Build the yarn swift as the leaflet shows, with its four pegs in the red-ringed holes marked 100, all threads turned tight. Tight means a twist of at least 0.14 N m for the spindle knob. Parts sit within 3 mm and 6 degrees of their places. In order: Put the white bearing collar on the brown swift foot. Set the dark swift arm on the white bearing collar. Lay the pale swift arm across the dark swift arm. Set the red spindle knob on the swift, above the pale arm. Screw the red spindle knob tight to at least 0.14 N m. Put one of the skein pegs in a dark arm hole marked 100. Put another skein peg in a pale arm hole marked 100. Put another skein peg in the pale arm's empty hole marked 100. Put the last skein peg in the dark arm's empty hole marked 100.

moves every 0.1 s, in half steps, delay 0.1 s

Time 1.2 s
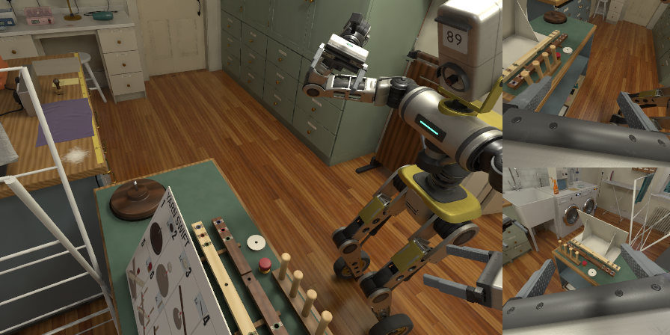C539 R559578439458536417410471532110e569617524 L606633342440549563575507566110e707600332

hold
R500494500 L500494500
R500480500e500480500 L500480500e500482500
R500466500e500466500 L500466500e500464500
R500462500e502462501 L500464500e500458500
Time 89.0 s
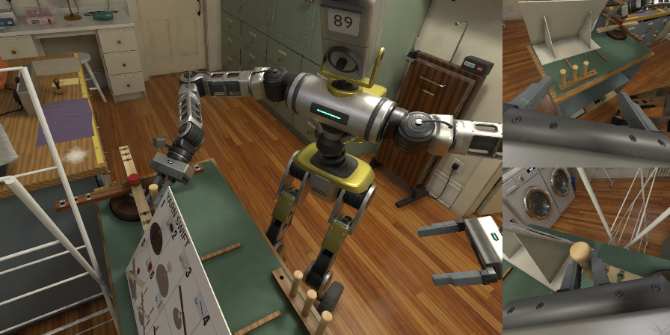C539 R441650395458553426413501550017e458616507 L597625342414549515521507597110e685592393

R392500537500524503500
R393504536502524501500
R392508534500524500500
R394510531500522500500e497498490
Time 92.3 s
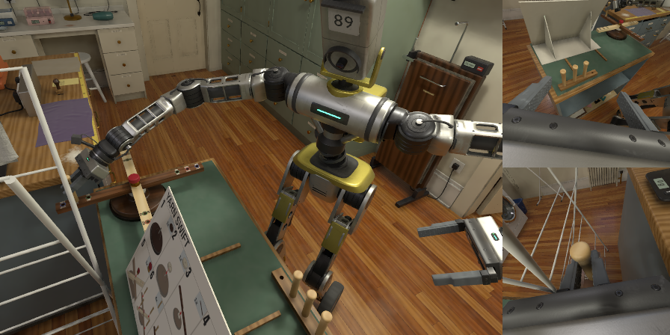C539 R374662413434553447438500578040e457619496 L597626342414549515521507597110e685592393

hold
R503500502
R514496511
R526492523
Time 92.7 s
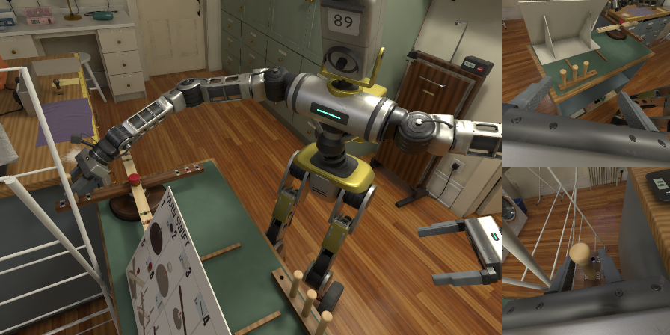C539 R375661413434553447438500578040e457619496 L597625342414549515521507597110e685592393

R541488532
R554490535
R571492523501494498500
R586496504502488497500
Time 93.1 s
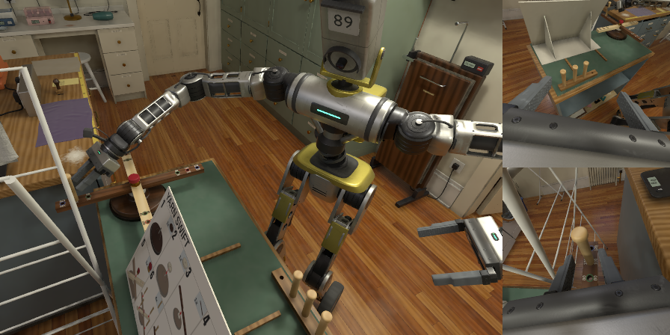C539 R383659419433553447438500578040e458617507 L597625342414549515521507597110e685592393

R598500485502484497500e508486535
R605504473502482497500e506488522
R607506464502480497500
R608508460504478495500
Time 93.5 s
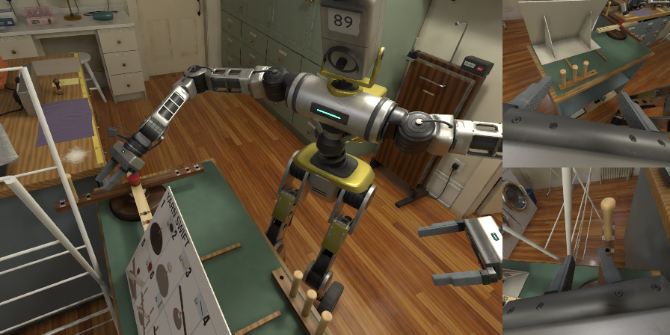C539 R403658417440555442430500571040e460615516 L597625342414549515521507597110e685592393

R606508459504478495500
R606508459502478497500
R605508457504478498500
R605508457505478497500
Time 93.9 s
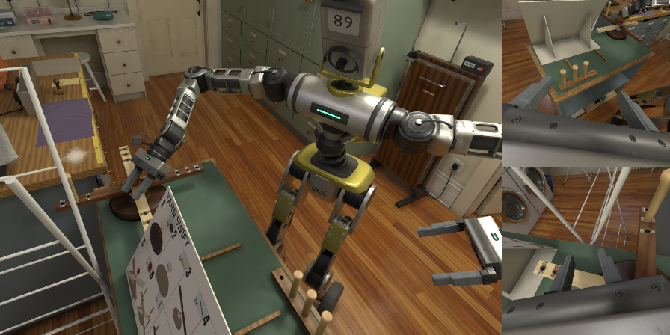C539 R425660409451557434420500560040e460616515 L597625342414549515521507597110e685592393

R603508456505478497500e491504473
R603508456505476497500
R603508456504476498500
R605510457505478497500
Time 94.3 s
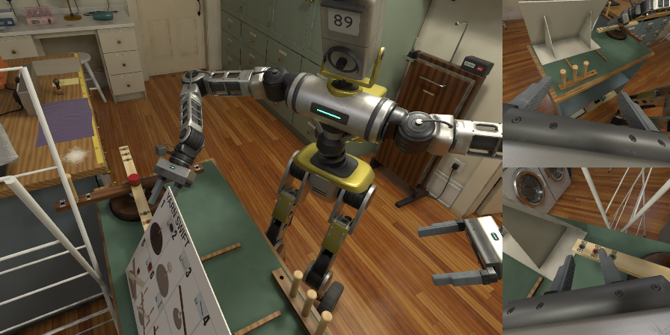C539 R447661399464561429411500546040e459618509 L597625342414549515521507597110e685592393

R603508456505478497500
R604508455505476497500
R604508455506476499500e498516435
R604508455506476499500e500512429
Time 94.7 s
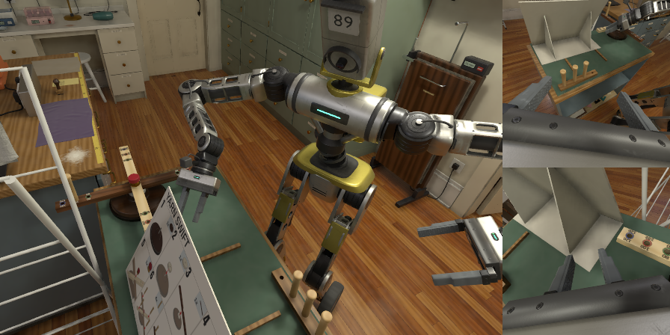C539 R473664389479565427404500528040e458623494 L597625342414549515521507597110e685592393

R603506453504476498500e505514425
R601508455504476498500e511514422
R601508455506474499500e515512420
R601506455506474499500
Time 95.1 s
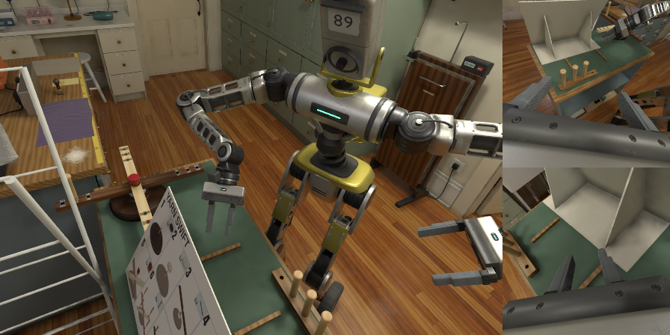C539 R492665380490567426401500513040e459626482 L597626342414549515521507597110e685592393

R601506455506474499500
R601508455506474499500
R601506452504476501500e535502416
R600506451503476500500
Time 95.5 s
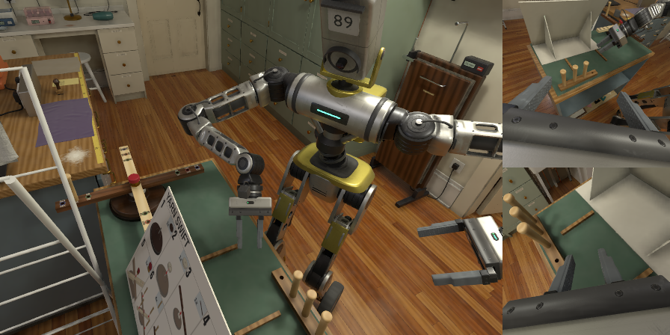C539 R513667371505570429400500494040e464628465 L597625342414549515521507597110e685592393

R594504452503476500500
R583504456503478500500
R561502464502484501500
R540502475500490500500
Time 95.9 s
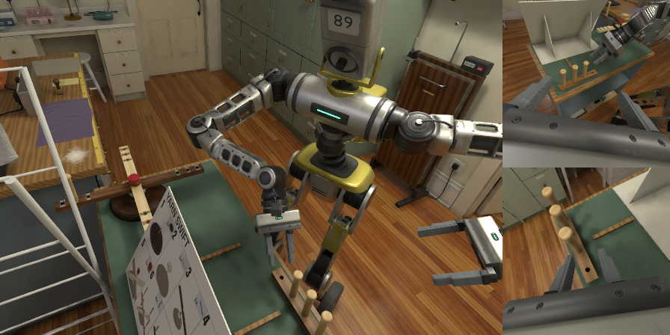C539 R535668359517572433403500475040e475629446 L597626342414549515521507597110e685592393

R518500486
hold
R500500500500500500500
R500500500
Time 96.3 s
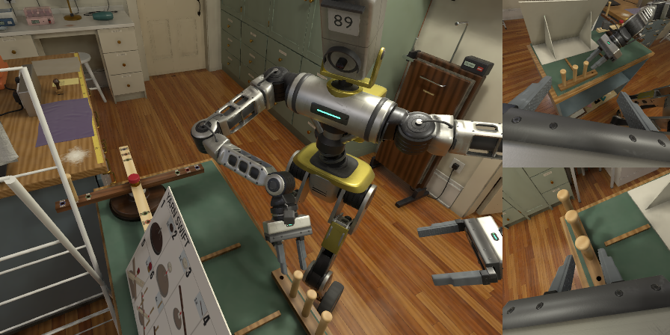C539 R539668357519572433404500472040e477629444 L597625342414549515521507597110e685592393

R501502498
R502510491
R504520482
R507530475
R511534470
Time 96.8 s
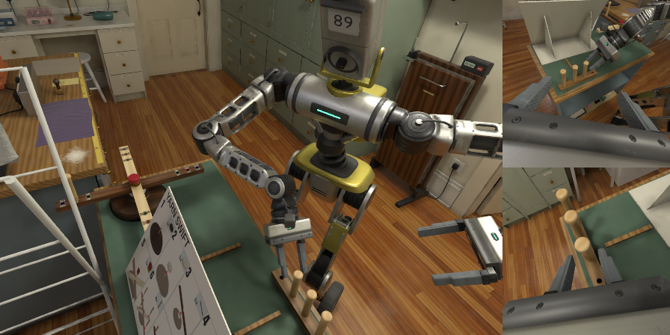C539 R539670355519572433404500472040e478630443 L597625342414549515521507597110e685592393

R508530473e521506483
R506522479
hold
R501504498
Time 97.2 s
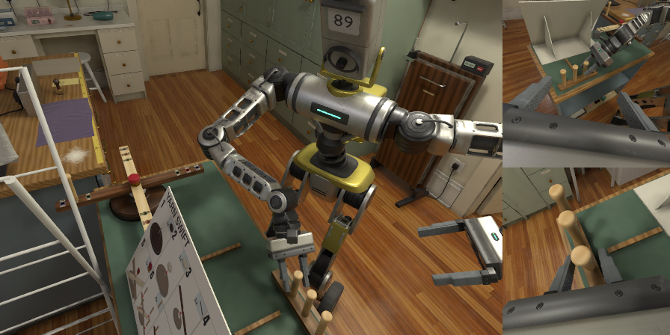C539 R541676349519572433404500472040e482632440 L597625342414549515521507597110e685592393

hold
hold
R500500500500500500460
hold
hold
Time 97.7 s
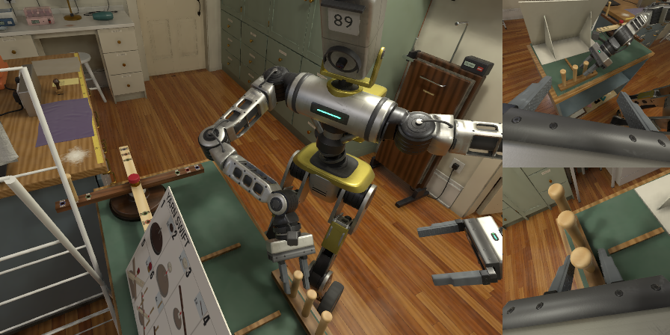C539 R541677349519572433404500472040e483632440 L597626342414549515521507597110e685592393

hold
hold
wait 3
R500484500
R500468500
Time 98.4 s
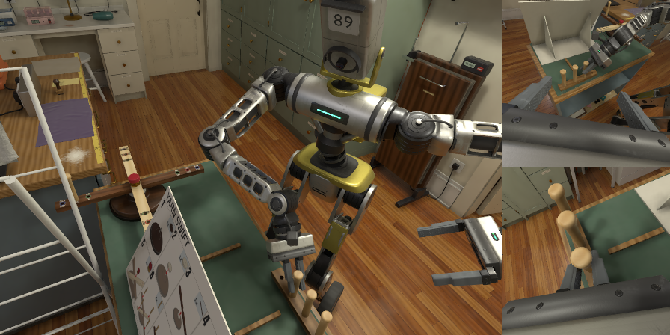C539 R541677349519572433404500472017e483632440 L597625342414549515521507597110e685592393

R497454500
R495450503
R479452514500504500500
R457456525500510500500
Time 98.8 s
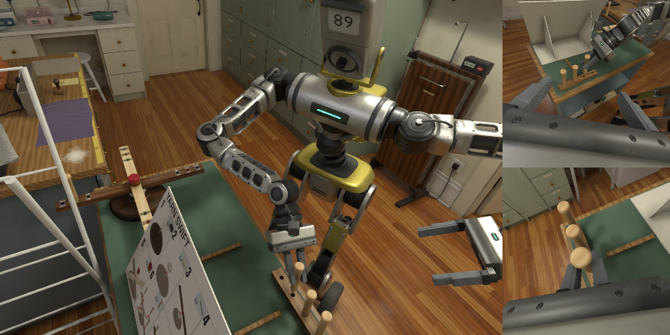C539 R540667350519572433404500472017e481628439 L597626342414549515521507597110e685592393

R432466541500514500500
R415474553500518500500e445484561
R404482557500520500500e444484571
R403488559502522501500e448486576
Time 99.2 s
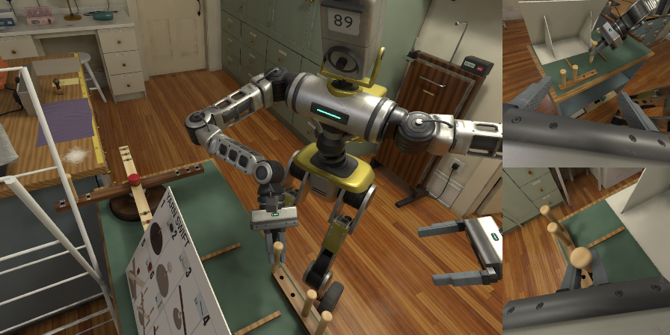C539 R522660361510572431401500485017e469623452 L597625342414549515521507597110e685592393

R402492560503522500500e454490581
R402492560500522500500e459488585
R402492560500522500500
R402492560500520500500
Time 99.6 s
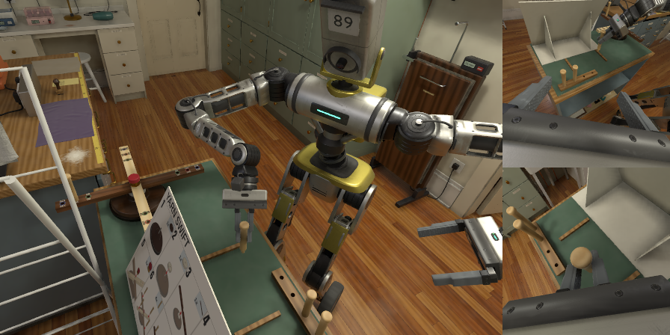C539 R501658374499572431400500502017e460621470 L597625342414549515521507597110e685592393

R402492560500520500500
R400494559500522500500
R402494560502522501500
R403494561502520501500e496476583
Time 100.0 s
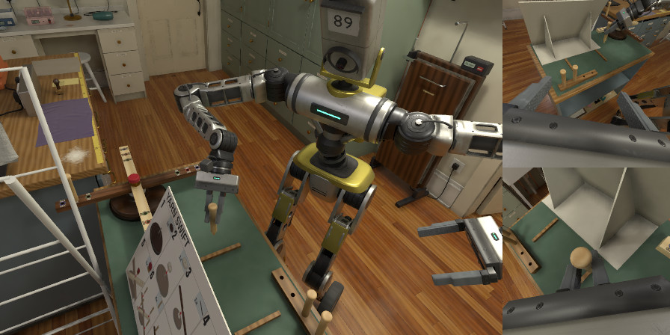C539 R483656385490572431401500515017e457619485 L597625342414549515521507597110e685592393

R404492564500520500500e501472582
R405492566500522500500
R407492570500524500500
R412492573500524500500
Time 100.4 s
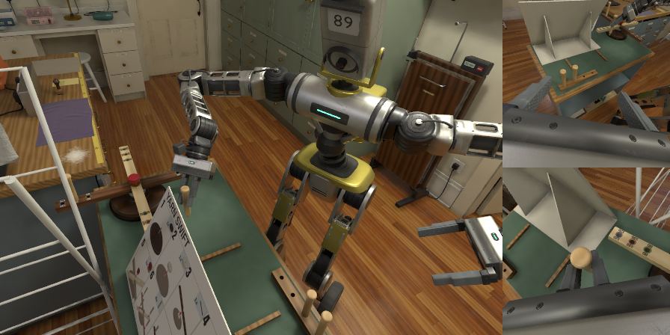C539 R463655399479572434405500530017e457614503 L597625342414549515521507597110e685592393

R415492579500524500500
R417490583500524500500
R421490585500526500500
R422490586500528500500
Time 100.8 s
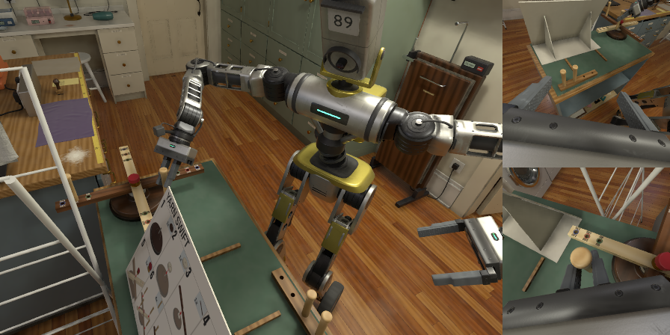C539 R442652418466572439413500549017e463609523 L597625342414549515521507597110e685592393

R425490589500528500500
R427492590500528500500
R426496592502528501500
R426500592502526501500
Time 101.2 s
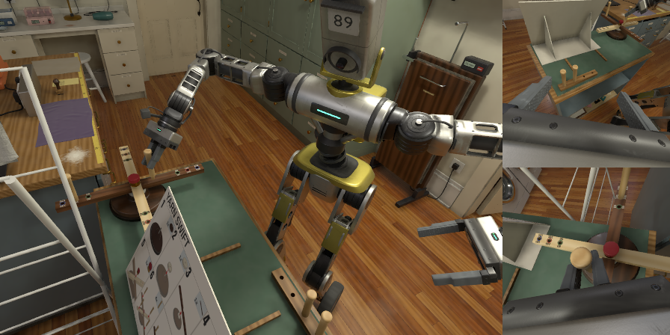C539 R429651435456572446423500564017e468606533 L597625342414549515521507597110e685592393

R426504592500526500500
R427506590500528500500
R429510584500528500500e518496522
R434512575500524500500
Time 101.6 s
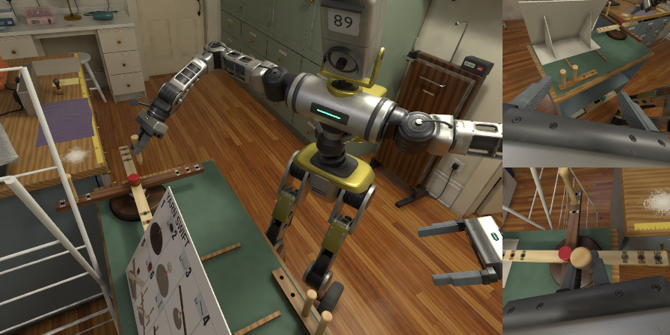C539 R413652454446572456437500578017e475602541 L597625342414549515521507597110e685592393

R447510558500518500500
R466508540502512501500
R482504519502506501500
hold
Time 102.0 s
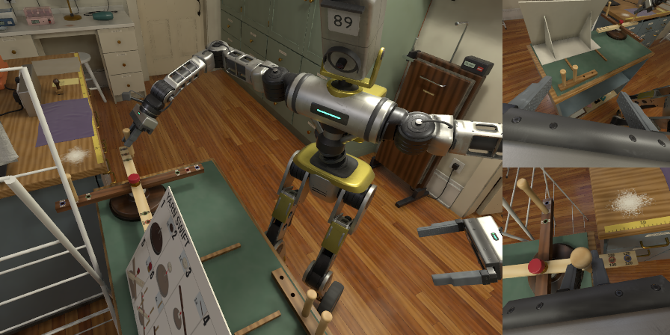C539 R403654465441572463447500585017e477601543 L597625342414549515521507597110e685592393

hold
R501500498
R499500502
R487500510
R474500523
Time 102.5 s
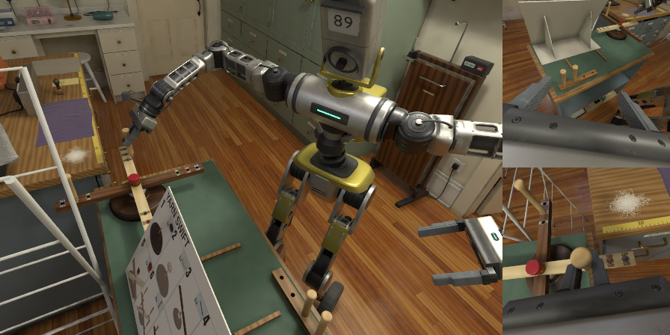C539 R402654466441572463447500585017e477601543 L597625342414549515521507597110e685592393

R464500533
R460502535
R470510525
R486518512
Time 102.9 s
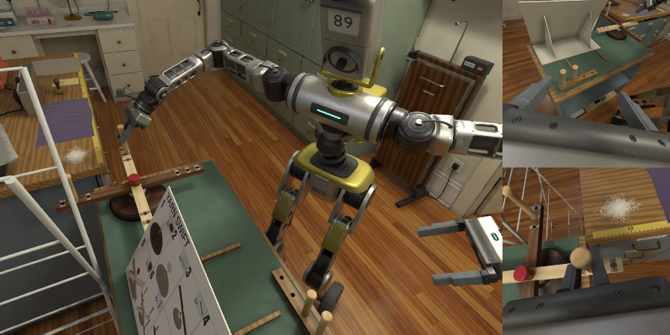C539 R395654472441572463447500585017e477601543 L597625342414549515521507597110e685592393

R496520505
R500520500
R500524500
R500528500
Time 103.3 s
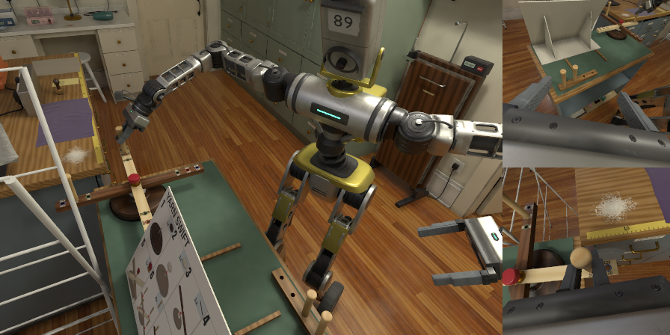C539 R394659473441572463447500585017e476601542 L597625342414549515521507597110e685592393

R501528498
R501528498498500499500
R501522498
hold
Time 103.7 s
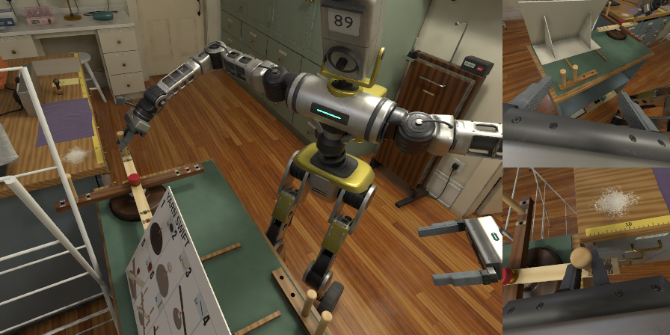C539 R394663473441571463447500585017e475602542 L597625342414549515521507597110e685592393

hold
R501504498
R501498498501500498523
R501496498
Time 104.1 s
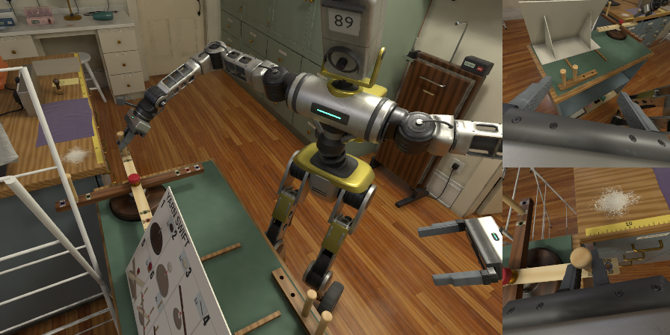C539 R394663473441571463447500585017e475602542 L597626342414549515521507597110e685592393

hold
hold
R503498502
R514494511
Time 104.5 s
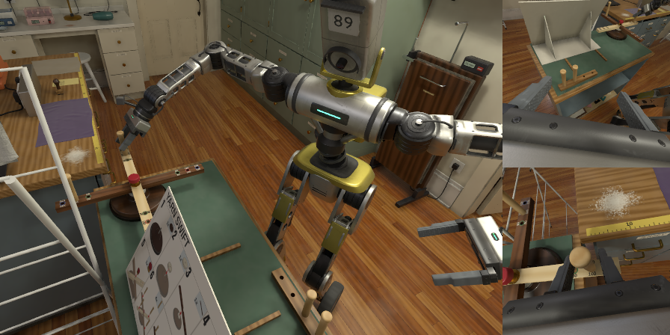C539 R394662473441572463447500585040e475602542 L597625342414549515521507597110e685592393

R529488518
R544482525e537486534
R556480523500498500500
R558484500500492500500
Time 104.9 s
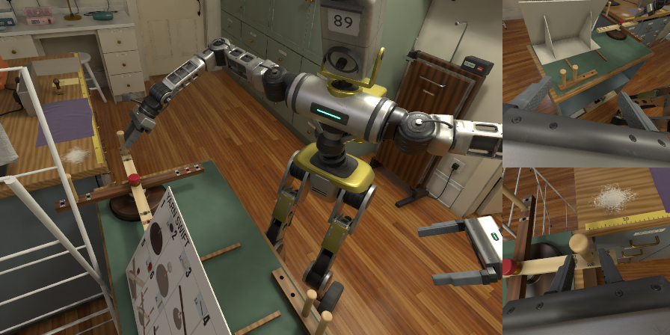C539 R400660476441572463447500585040e480599546 L597625342414549515521507597110e685592393

R561494471500486500500
R563502440498480499500
R565508417500476500500
R565510401500472500500
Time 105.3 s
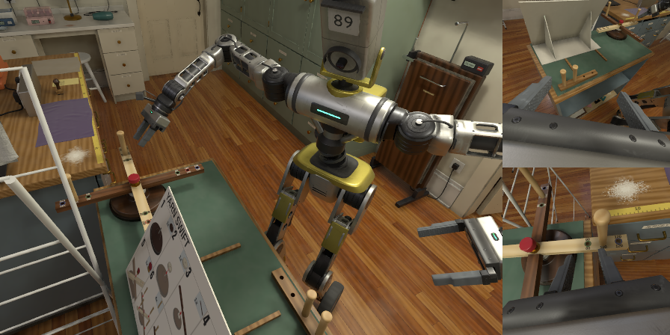C539 R414658469445571456438500578040e483598549 L597625342414549515521507597110e685592393

R562512399500472500500
R559512399500472500500
R560512397500472500500
R562512399498472499500
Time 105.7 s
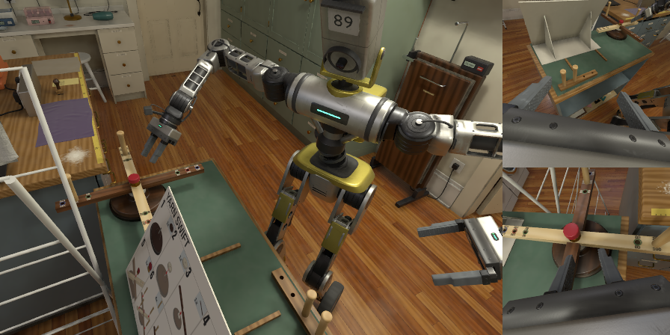C539 R427660448455571446423500564040e475602541 L597625342414549515521507597110e685592393

R562512401498472499500
R564512403499474502500
R568512403499474502500
R570510408500474500500
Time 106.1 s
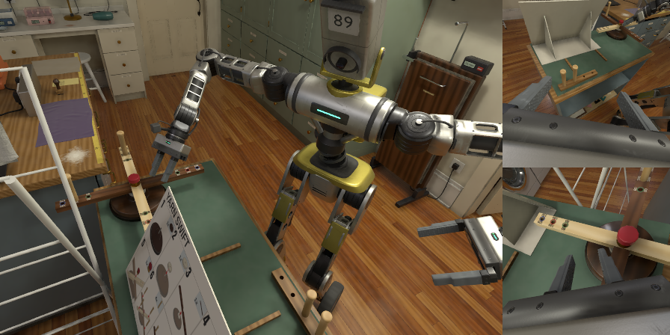C539 R439663429465571439413500550040e468607532 L597625342414549515521507597110e685592393

R573508410500476500500e466526427
R578508414498478499500e470522425
R583506417497478500500e475524425
R586506423499478502500e481528421
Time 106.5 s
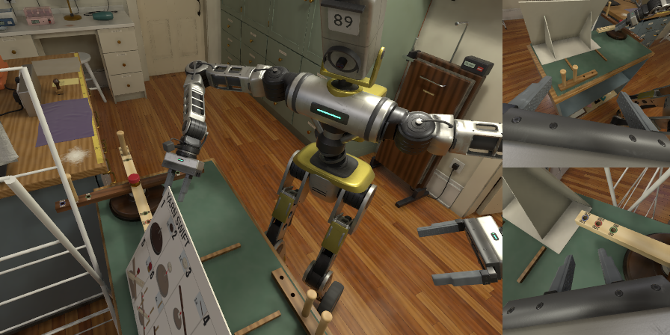C539 R457665407478571433405500532040e459614513 L597626342414549515521507597110e685592393

R591504426500478500500e485526419
R591502429498480499500e491524414
R593502430498482499500e495526415
R595502434500482500500e501524412
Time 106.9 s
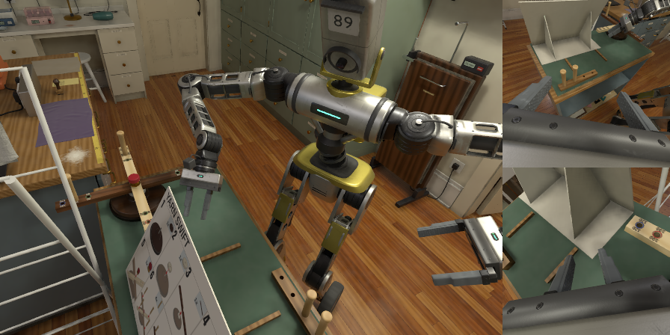C539 R474666394487570430402500518040e457618499 L597625342414549515521507597110e685592393

R596502436499480502500e508522409
R596502436499480502500e513520409
R596502436498480499500e520520409
R596502436498482499500e526516409
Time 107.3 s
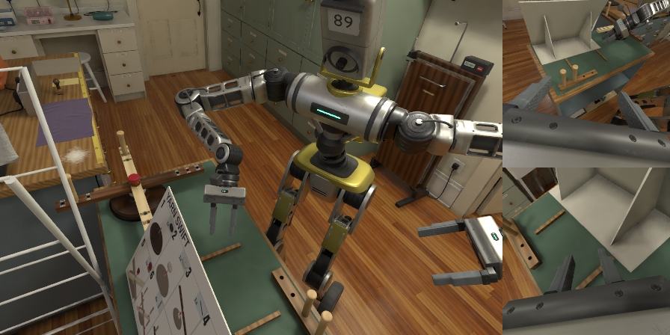C539 R494666379497570429400500504040e458623480 L597625342414549515521507597110e685592393

R596504436498482499500e532510408
R596504436500480500500e538508410
R596502436500480500500
R596502436498480499500
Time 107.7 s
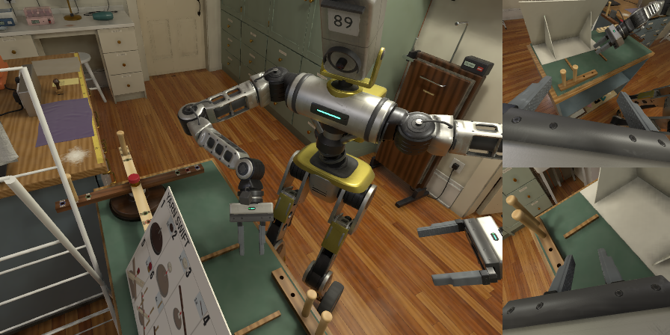C539 R515667366507570429400500490040e465626460 L597626342414549515521507597110e685592393

R595504434498480499500
R589504438500480500500e557498428
R583502443499482502500e556492435
R563502455497486500500
